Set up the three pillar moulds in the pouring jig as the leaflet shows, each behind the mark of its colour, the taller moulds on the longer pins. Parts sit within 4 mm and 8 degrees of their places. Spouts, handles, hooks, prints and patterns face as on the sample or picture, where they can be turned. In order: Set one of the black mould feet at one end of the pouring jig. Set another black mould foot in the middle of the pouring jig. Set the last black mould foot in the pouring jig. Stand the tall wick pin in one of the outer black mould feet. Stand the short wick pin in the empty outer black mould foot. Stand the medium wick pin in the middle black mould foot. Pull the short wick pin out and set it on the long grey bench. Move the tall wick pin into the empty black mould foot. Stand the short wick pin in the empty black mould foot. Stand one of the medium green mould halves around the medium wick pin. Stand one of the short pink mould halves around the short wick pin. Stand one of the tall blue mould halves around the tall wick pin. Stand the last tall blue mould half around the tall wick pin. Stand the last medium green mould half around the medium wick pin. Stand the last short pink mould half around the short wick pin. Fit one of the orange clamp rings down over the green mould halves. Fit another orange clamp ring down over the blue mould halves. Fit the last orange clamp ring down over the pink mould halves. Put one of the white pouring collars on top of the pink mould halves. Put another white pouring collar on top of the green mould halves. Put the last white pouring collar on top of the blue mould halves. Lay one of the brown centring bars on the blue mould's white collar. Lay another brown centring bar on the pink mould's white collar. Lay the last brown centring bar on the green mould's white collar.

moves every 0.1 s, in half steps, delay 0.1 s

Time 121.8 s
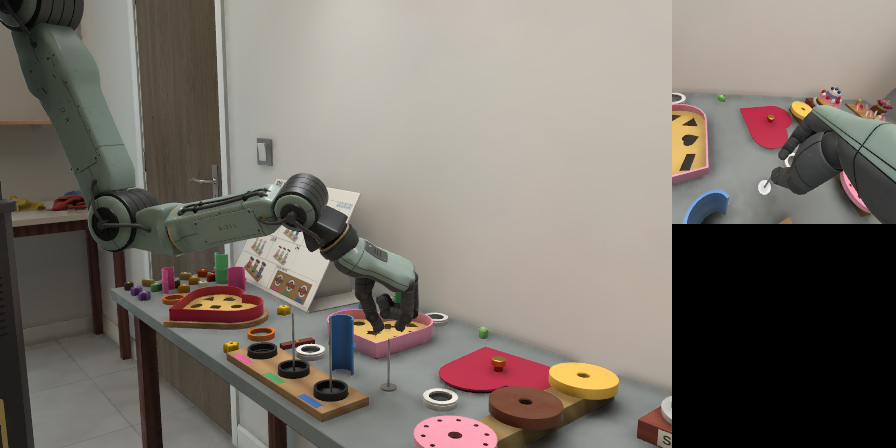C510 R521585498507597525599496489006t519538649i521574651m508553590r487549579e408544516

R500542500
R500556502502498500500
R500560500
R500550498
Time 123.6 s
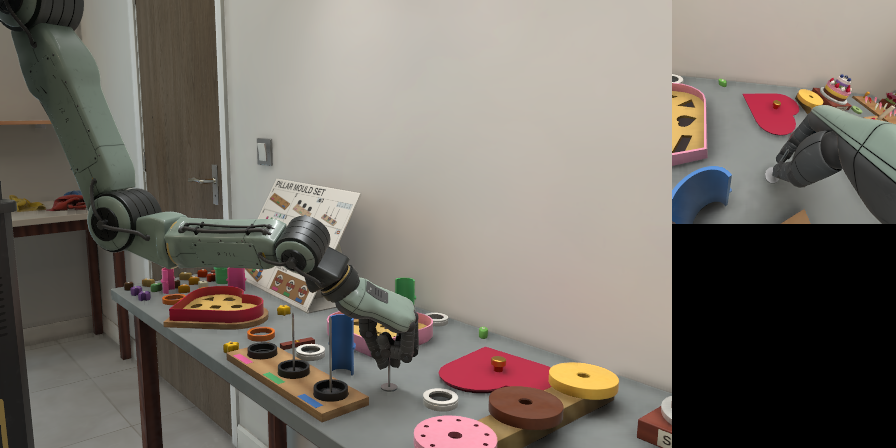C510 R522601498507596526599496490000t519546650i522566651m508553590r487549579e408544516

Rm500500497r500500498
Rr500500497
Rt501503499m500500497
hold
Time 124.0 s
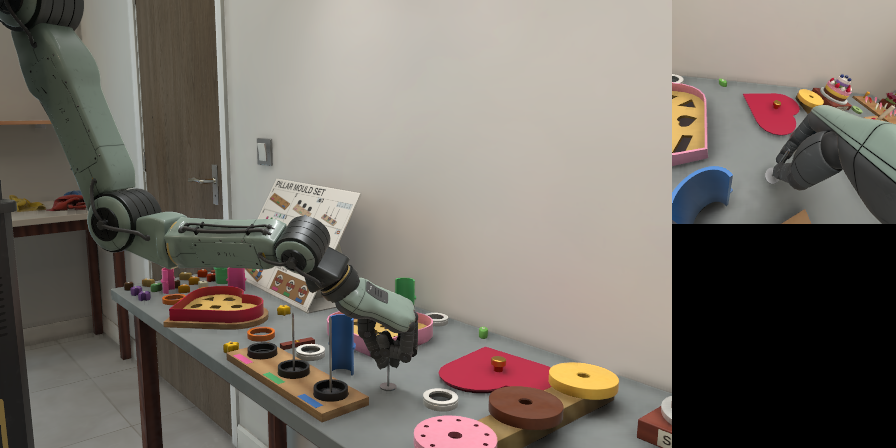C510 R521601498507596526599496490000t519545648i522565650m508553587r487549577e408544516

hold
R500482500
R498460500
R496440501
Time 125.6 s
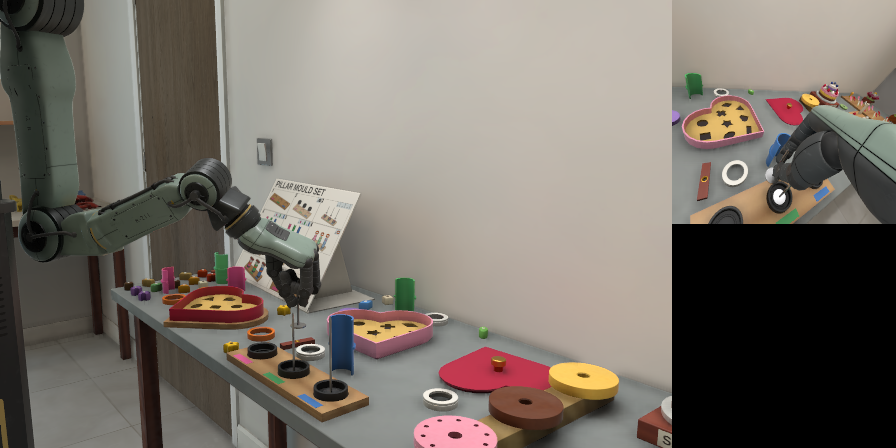C510 R480581518509597525598495483000t519545649i522565650m508553586r487549576e370552532

R428520550502502502500
R445530537502502502500
R464542525
R481542514
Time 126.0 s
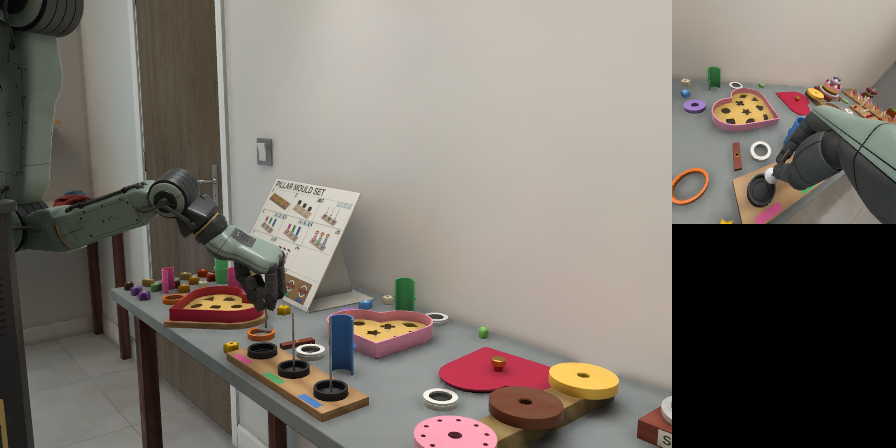C510 R466587528509597524598496481000t519545649i522565650m508553586r487549576e350550538

R492536507
R498520502
hold
R500500500500502500500
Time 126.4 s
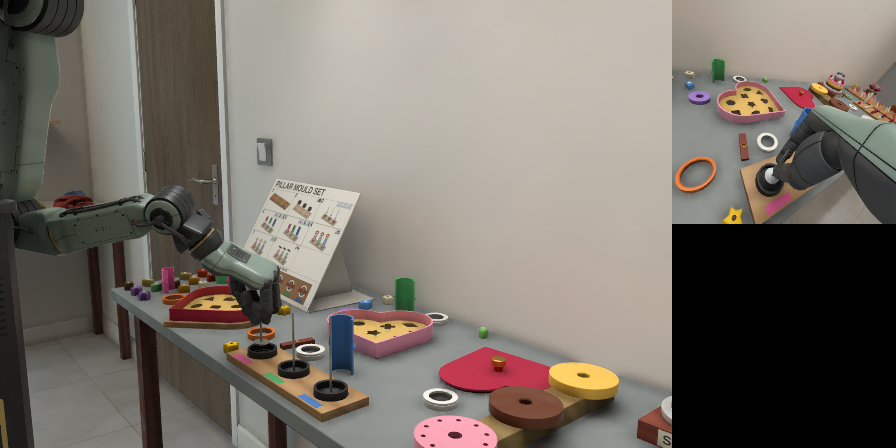C510 R464593529509597525598496481000t519545649i522565650m508553586r487549576e346549539

hold
hold
R500510500
R500522500
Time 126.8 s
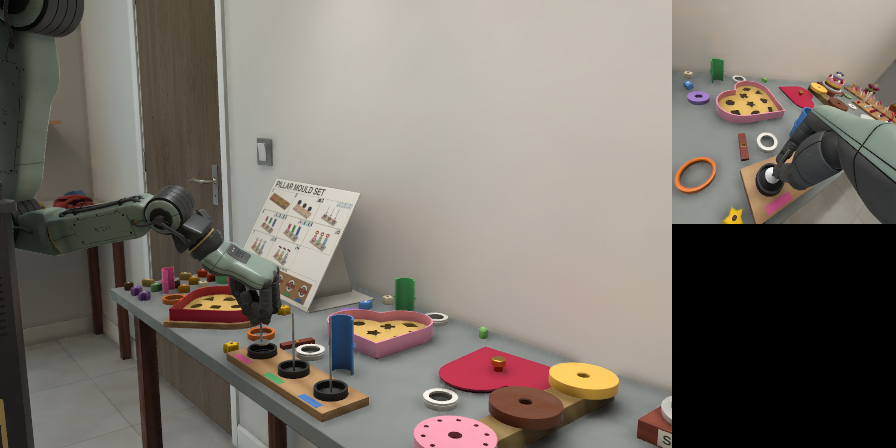C510 R464593529509597525598496480000t519545649i522565650m508553586r487549576e346549539

R500520500
R500514500
R500510500
R500508500
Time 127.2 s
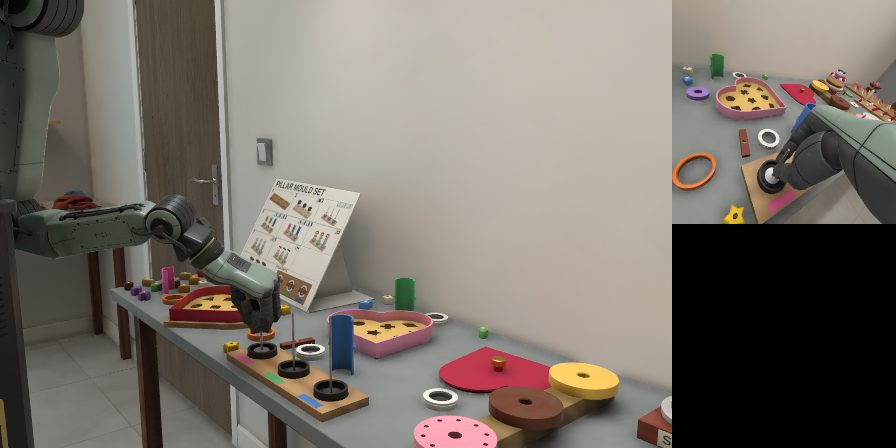C510 R464597529509597525598496481000t519545649i522565650m508553586r487549576e345549539

hold
hold
hold
R500500500t500502500i500499500r500500499
Rt499500500i500499500r500500501
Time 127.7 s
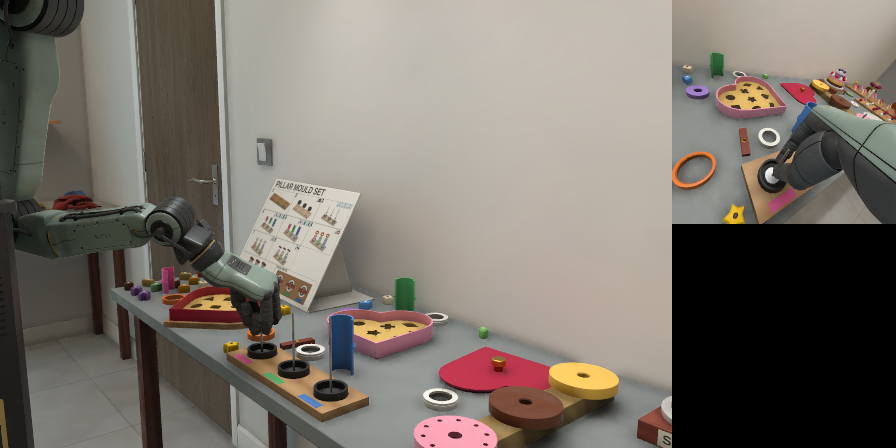C510 R464598529509597525598496480000t519545649i522565650m508553586r487549576e345549539

Rt500499500i500501500r500500501
Rr500500501
Rt501499500i500501500
Rt501498500i500502500r500500499
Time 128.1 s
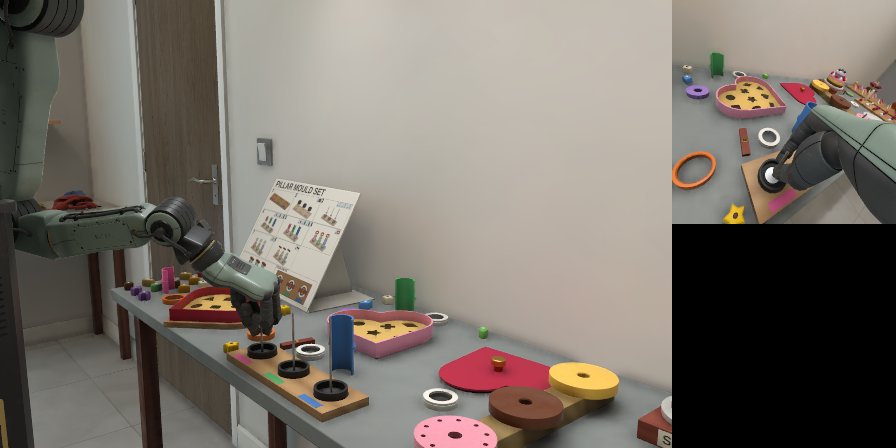C510 R464598529509597525598496480000t519544649i522566651m508553586r487549577e345549539

Rt500495500i499505500
Rt500494500i499508500m500500502r500500501
Rt500496500m500500503r500500502
Rt500499500r500500503
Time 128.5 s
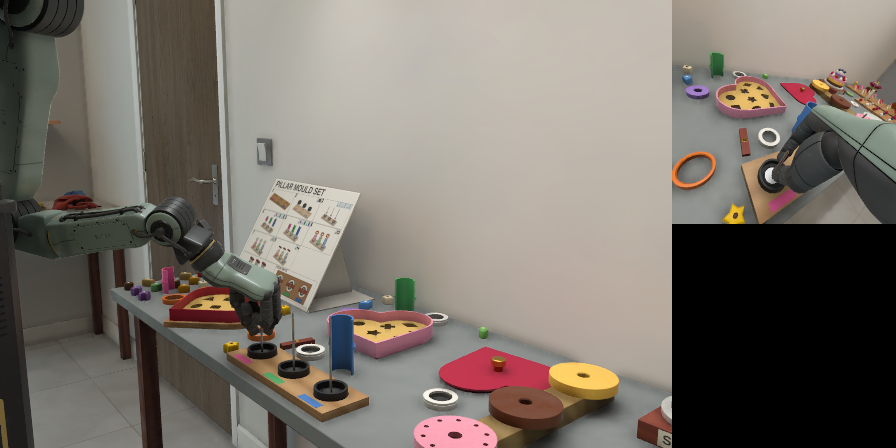C510 R464598529509597525598496480003t519540649i521570651m508553586r487549577e345549539

Rm500500502
hold
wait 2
R500482500t500498500i500502499
R501464504498498500500t500494500i499505499
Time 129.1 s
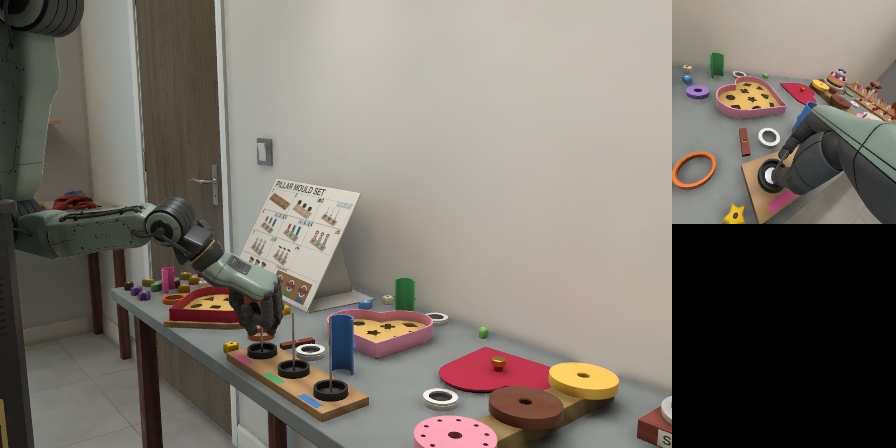C510 R464598529509597525598496480006t519539649i521574651m508553589r487549579e345549539

R502458521496488501500t500491500i499509500
R503460542496478501500t500489500i498511500
R506466557494470501500t500489500i499511500
R506474567493466503500t500489500i499510500
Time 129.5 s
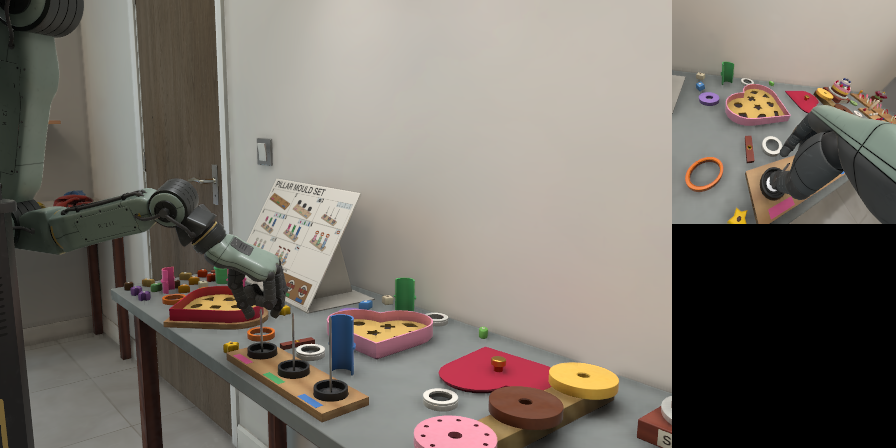C510 R464589534507597523599495489018t519530649i520582650m508553589r487549579e347549537

R505480573493464503500i500507500
R505484575492464500500
R504488577492464498500
R504488577494464499500
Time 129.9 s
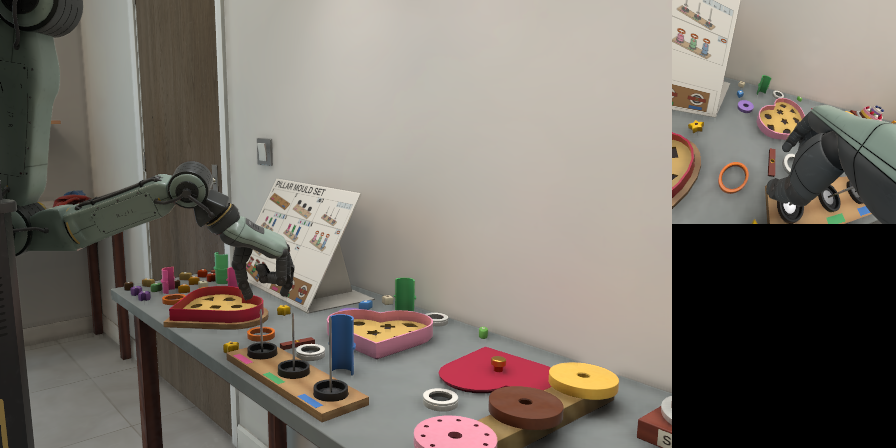C510 R465585549501599517599497516034t519520649i519592650m508553589r487549579e352550532

R502490576494464499500
R500490576494464499500
R498490577495464497500
R494492576495464497500
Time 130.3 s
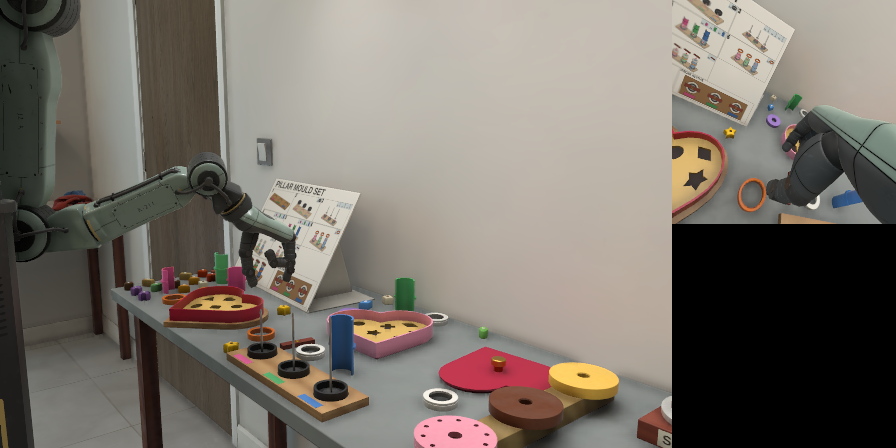C510 R465582566498599510591497542034t519520649i519593650m508553589r487549579e359552530

R490492576495464497500
R486494575495464497500
R484494574495464495500
R480496574495464495500
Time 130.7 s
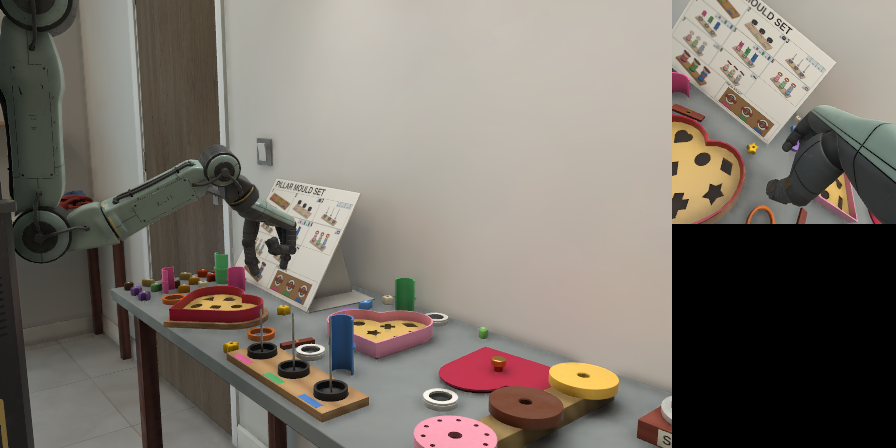C510 R463580583499600504575498566034t519520649i519593650m508553589r487549579e367552530

R478498573497464495500
R476498573497464495500
R475498572497464493500
R471500571497464493500
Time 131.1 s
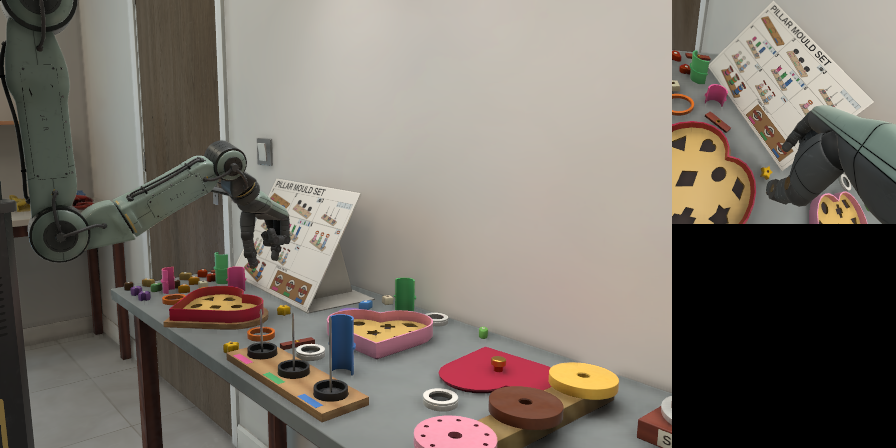C510 R458580599503600500554498584034t519520649i519593650m508553589r487549579e373552532

R469498569497464493500
R469500567497464493500
R469500567499464494500
R465500568499464494500
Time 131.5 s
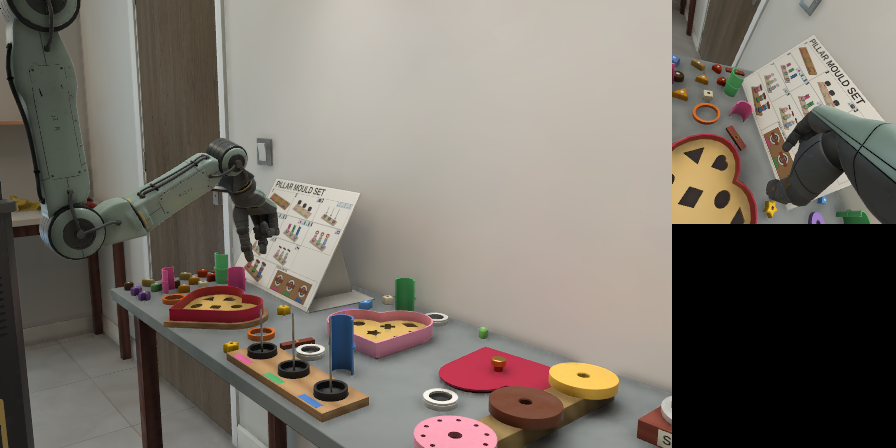C510 R451579614510600498529499596034t519520649i519593650m508553589r487549579e377552536

R465500568500464492500
R464502566500464492500
R464502564502464492500
R464504564501464494500
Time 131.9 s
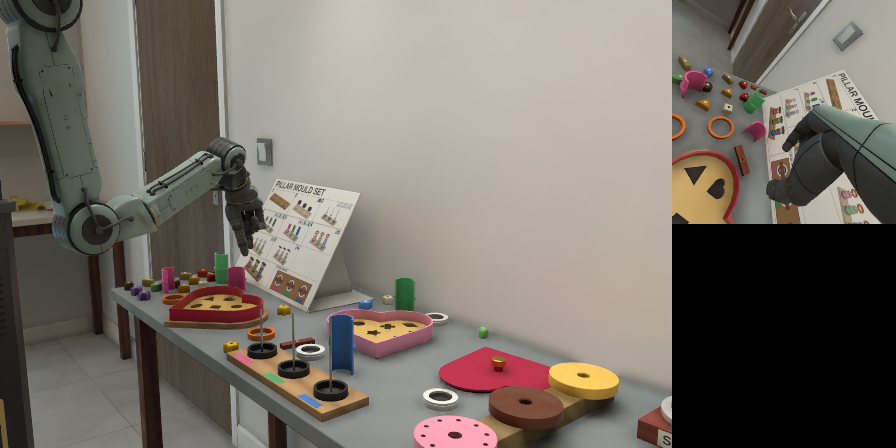C510 R443579629516599501501499600034t519520649i519593650m508553589r487549579e382551541

R464502564502466492500
R462502564502466492500
R462502564504464493500
R464502562504464493500
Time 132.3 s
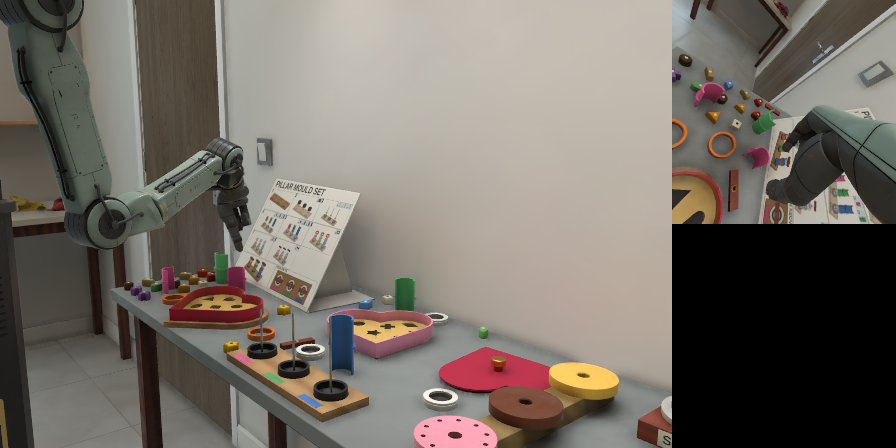C510 R435580644521598506474500597034t519520649i519593650m508553589r487549579e385550548

R464502562503464495500
R464502562505464495500
R464502562506464493500
R467502560506466493500
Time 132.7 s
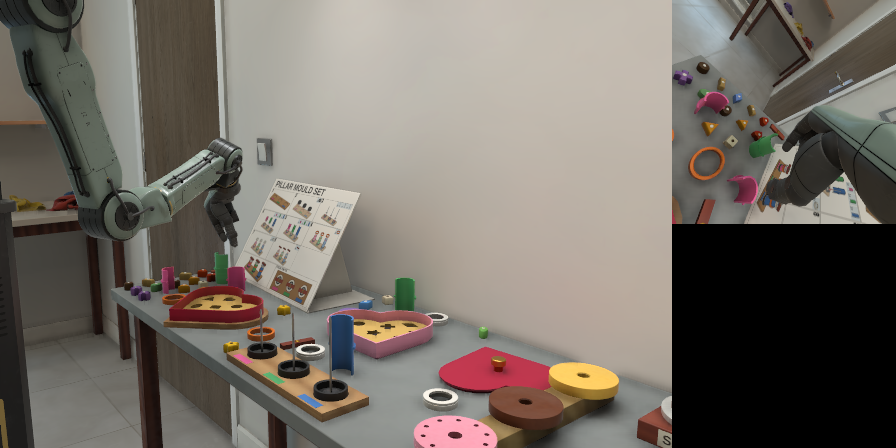C510 R427581658524596515448500585034t519520649i519593650m508553589r487549579e388548557

R471508551505470495500
R478516536505476497500
R488524520502484498500
R496528507502492498500
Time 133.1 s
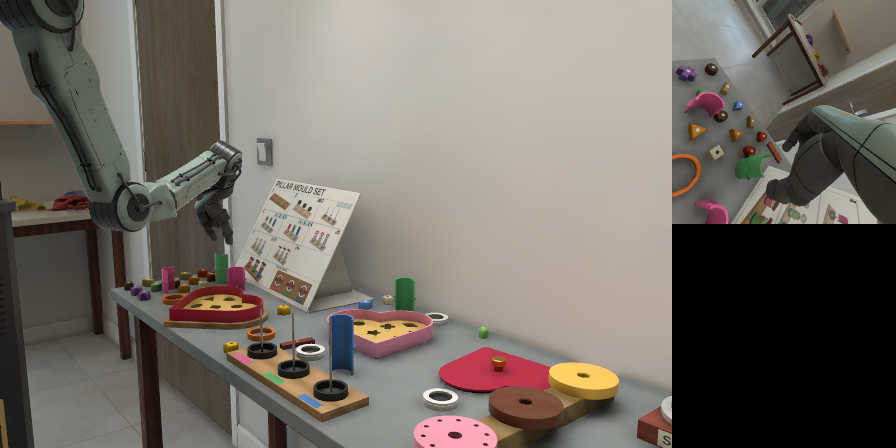C510 R420583670524594523430500571034t519520649i519593650m508553589r487549579e390545565

R500518502502496498500
hold
hold
R500518498500500502500
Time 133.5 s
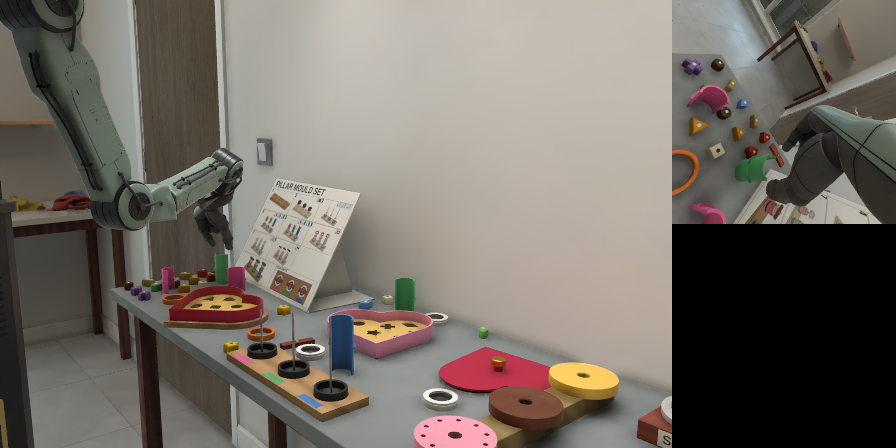C510 R419586671524594525426500568034t519520649i519593650m508553589r487549579e390545565

R500536498
R500538500500500502500
R500530500
R502516498
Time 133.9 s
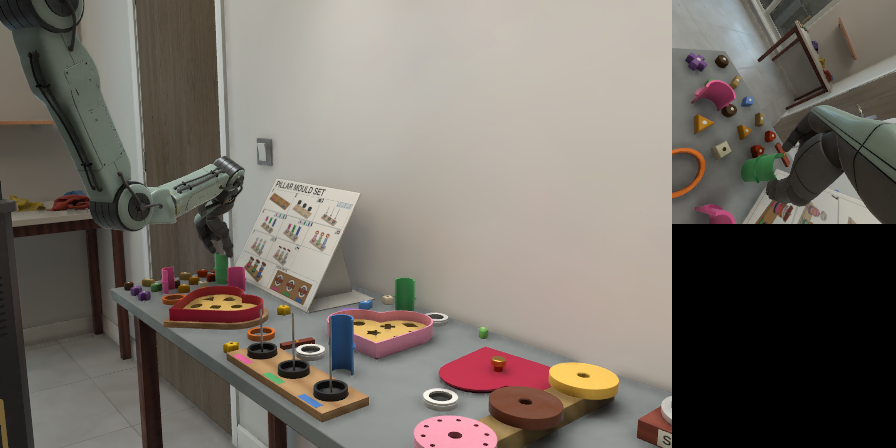C510 R419592671523594525426500568034t519520649i519593650m508553589r487549579e390545565

hold
hold
hold
Rt500505500i500496500
Rt500507500i500493500
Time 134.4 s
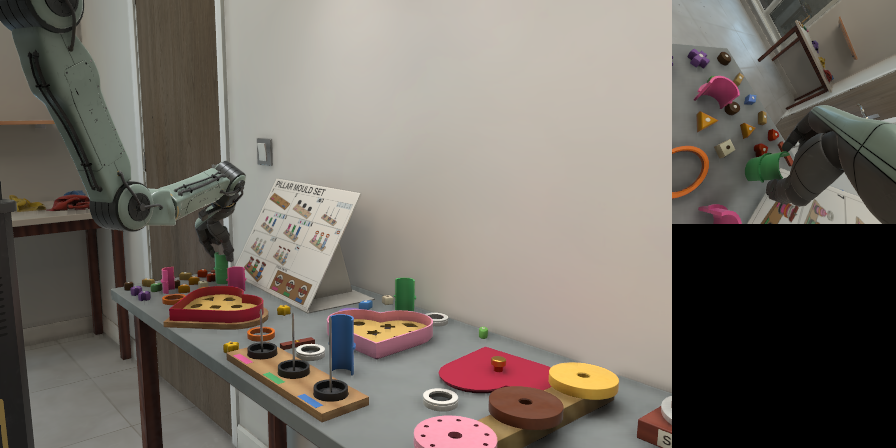C510 R420595671522594525427499568034t519520649i519593650m508553589r487549579e390545565

R498500500i500490500
Rt500505500i500495500
Rt500504500i500495500
Rt501503499
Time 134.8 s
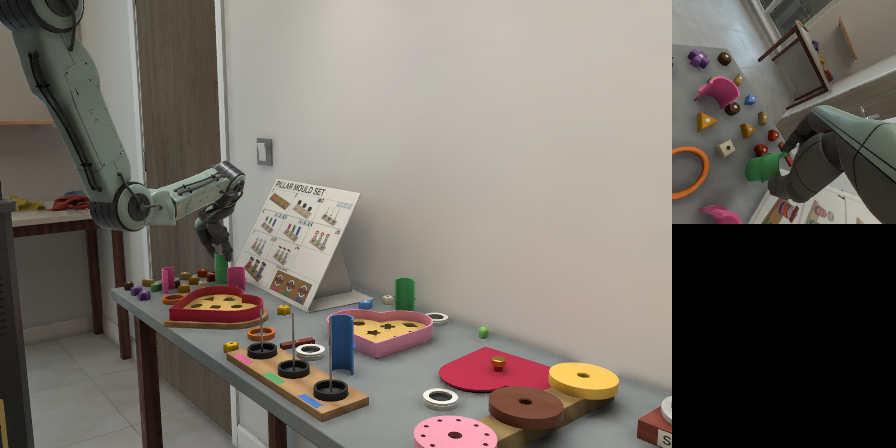C510 R419595671522594525427500568024t519526649i519585650m508553589r487549579e390545565

Rt501504499i501495499m500500496r500500497
Rr500500496
Rt500507499i501493499m500500496
Rm500500496r500500497
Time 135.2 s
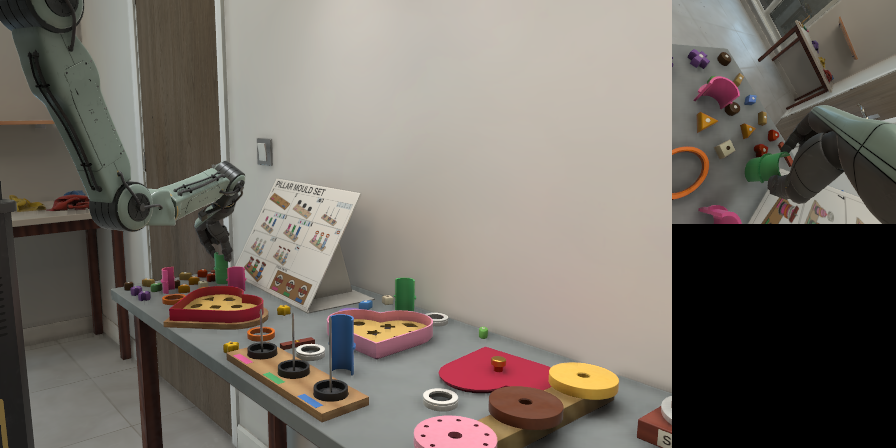C510 R419595671522594525427500568024t520526649i520584650m508553586r487549576e390545565

Rm500500496r500500497
hold
Rm500500497r500501497
hold
hold
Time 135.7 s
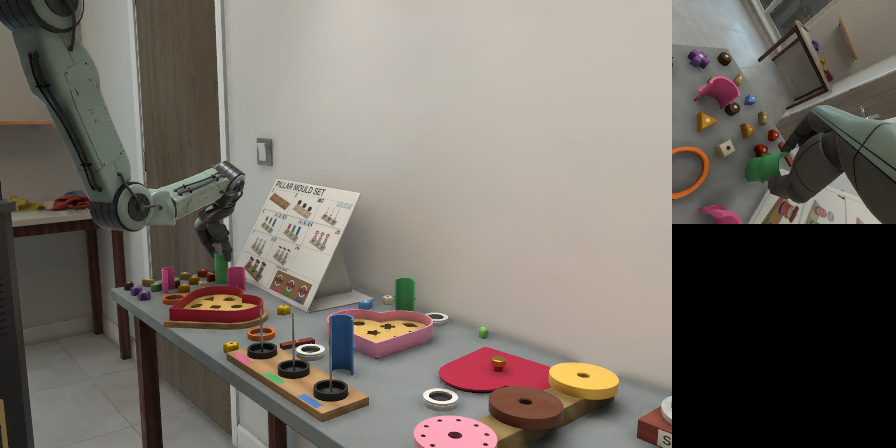C510 R419595671522594525427499568023t519526649i520584650m508553581r487549572e390545565

R502500502
hold
hold
hold
R500482500
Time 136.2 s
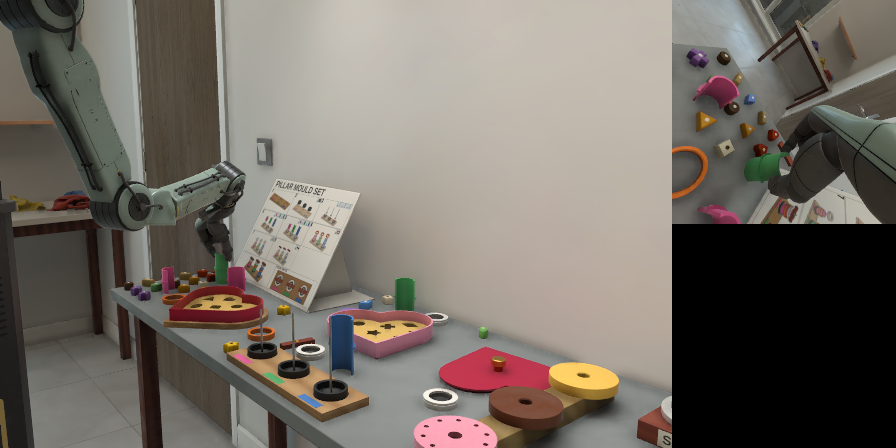C510 R420595671522594525426499568023t519526649i520584650m508553580r487550571e390545565

R500460498
R506438493
R512426482500502500500
R526430463500506500500
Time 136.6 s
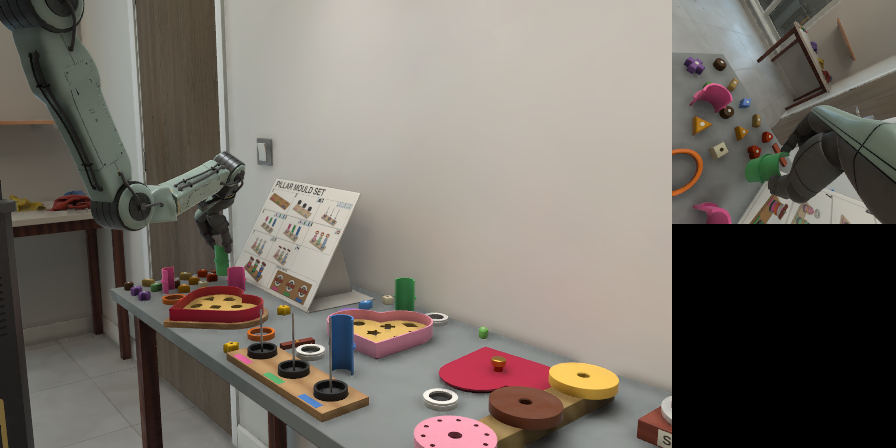C510 R420586670523594525427500568023t519526649i520584650m508553580r487550571e391545565

R541442443498508502500
R552458427498508502500
R558474418498508502500
R561486415498508502500
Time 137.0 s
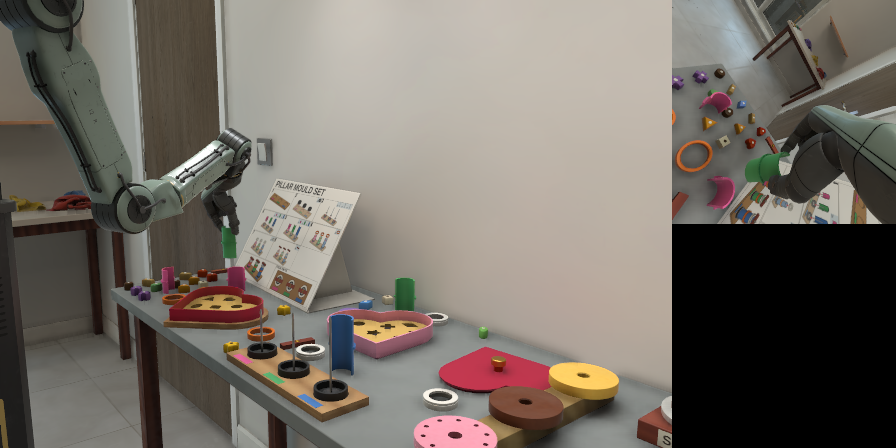C510 R428573659524594524430499572023t519526649i520584650m508553580r487550571e393546561

R561492415498508500500
R561496415498508500500
R559500414498508500500
R559502414498508500500
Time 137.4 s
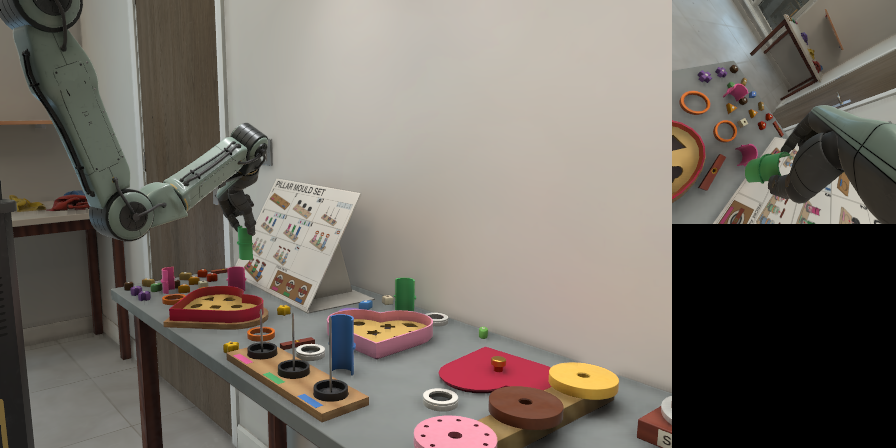C510 R442571640524594522434499576023t519526649i520584650m508553580r487550571e394548553

R561502415498508502500
R561502413498508502500
R561502413498508500500
R561502413498508500500
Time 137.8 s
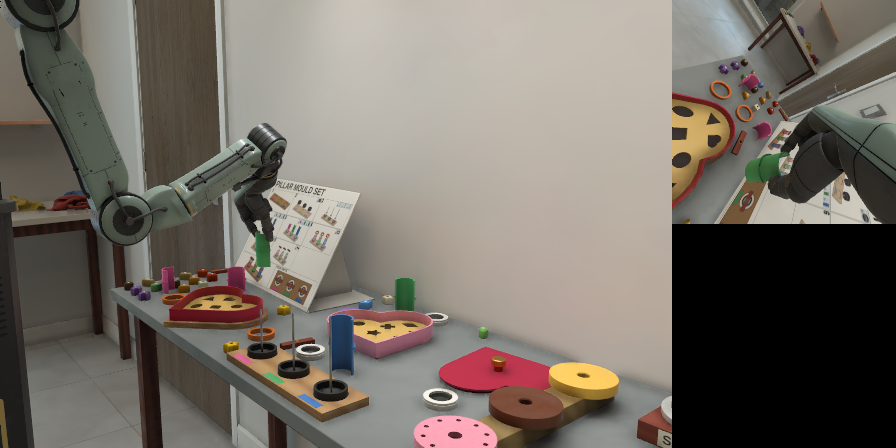C510 R456571621525595521439499579023t519526649i520584650m508553580r487550571e396548547

R559504412498508500500
R559504414498508500500
R561504415498508500500
R561504413498508502500
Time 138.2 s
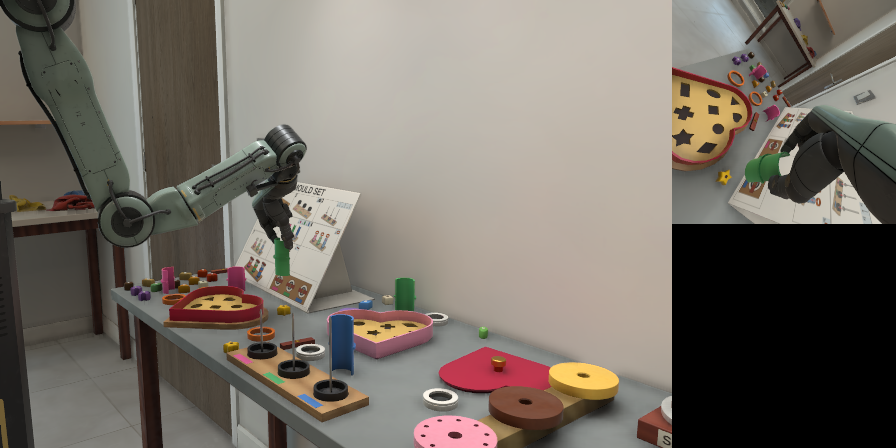C510 R469571602526595519444499583023t519526649i520584650m508553580r487550571e400548542

R561504413498508502500
R559504414498508500500
R559506416498508500500
R553504423498508500500
